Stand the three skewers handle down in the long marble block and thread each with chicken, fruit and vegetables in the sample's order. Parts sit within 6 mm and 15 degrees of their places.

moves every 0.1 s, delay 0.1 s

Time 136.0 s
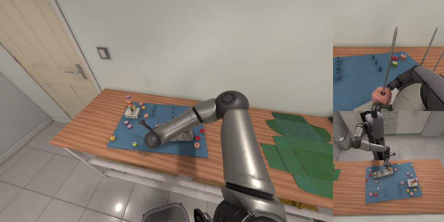C546 R488631344464578550581499559013t515522604i513556605m506538553r492536547e546557310

Rt500498500i500502500
Rt499497500i500503500
Rt499496500i500503500
Rt498496500i500504500m500499504r500499504
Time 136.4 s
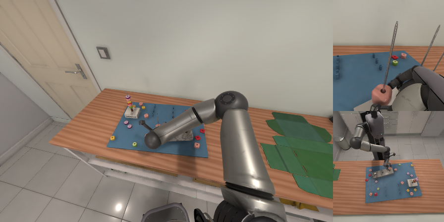C546 R488632344464579550581500559018t515518604i513560605m506538553r492536547e546557310

Rm500498506r500498505
Rm500499506r500498505
Rm500500505r500499505
R501493498t499500500m500500504
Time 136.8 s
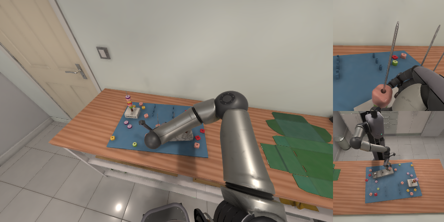C546 R488632344464579550581500559022t513516604i512563605m506537560r492533553e546557310

R503482495e510492496
R506466493500497499500e520483491
R509450491499493498500
R513439494498488497500
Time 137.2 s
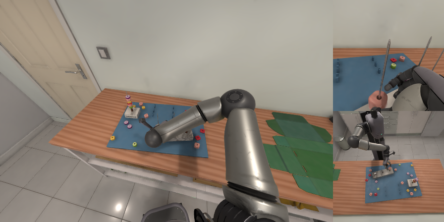C546 R490623342463579548579499561022t513515604i512563605m506536562r492534555e551552307

R516433498497484497500
R519440509497483497500
R521455522498483497500
R522478537498484497500
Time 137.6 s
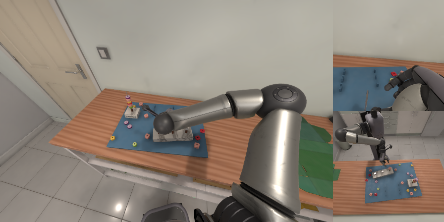C546 R495603344458582538566499575022t513515604i512563605m506536562r492534555e568544297

R522501550498483496500
R523518557497482496500e520524498
R527528558497481496500
R534533554498483496500
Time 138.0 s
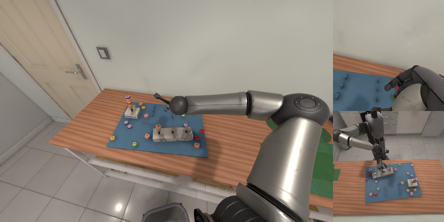C546 R503605362454585526549500587022t513516604i513563605m506536562r492534555e576550294

R541534548499486497500
R547535540499491498500
R551536533500495499500
R550539527
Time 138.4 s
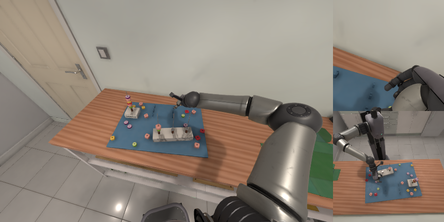C546 R518617376454587518537500593022t513516604i513563605m506536562r492534555e580557294

R546546523
R535553519
R523558514
R511554510e490527513
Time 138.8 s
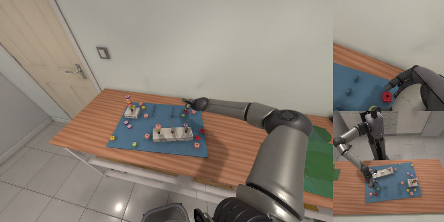C546 R532634384454587518537500593022t513516604i513563605m506536562r492534555e580564296

R503544505e492526510
R499529502
hold
hold
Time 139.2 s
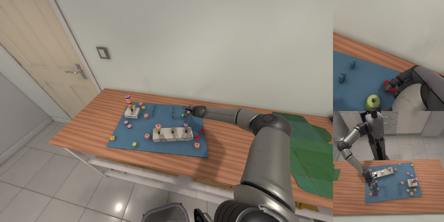C546 R533647385454587518537500593022t513516604i513563605m506536562r492534555e577571299

R499500499
hold
hold
R498503500
R495508501
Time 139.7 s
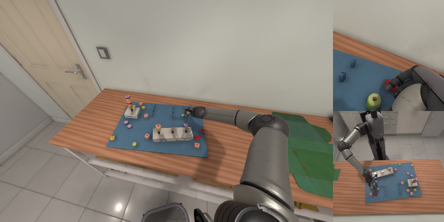C546 R532647385454587519537500593022t513516604i513563605m506536562r492534555e577572299

R493512501
R493513502t500504500i500496500
R494511501t500505500i500495500
R496507501i500495500
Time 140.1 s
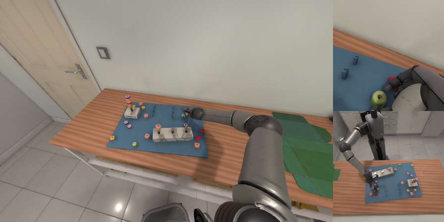C546 R530652386454587519537500593016t513519604i513559605m506536562r492534555e575574301

R498504500t500504500i500495500
Rt500504500i500495500
Ri500495500
R499498499i501497499
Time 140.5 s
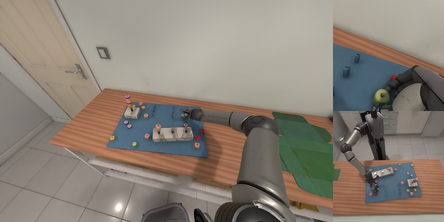C546 R530653386454587519537500593013t513521605i512556606m506536562r492534555e574575301

R499489498t500508498i501491497m500500498r500501498
R499478496t501514496i502486495m500500497r500500497
R499462492t501515496
R500451486t501516496i502486496m500500497r500500498e518473484
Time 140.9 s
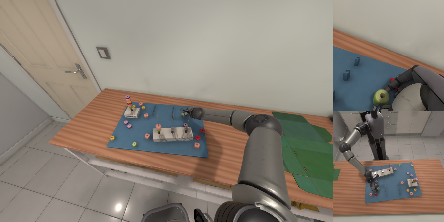C546 R530647385454587519537500593010t513523604i513554605m506536560r492534553e576571300

R499444478500497500500t501513497i502488497m500500497r500500498e524472477
R499442472499494500500t500507498i501493498r500500498e528475471
R499443468499489500500t500508498i501491498m500500497r500500498
R499444465500486500500t501510497i502489497r500500498
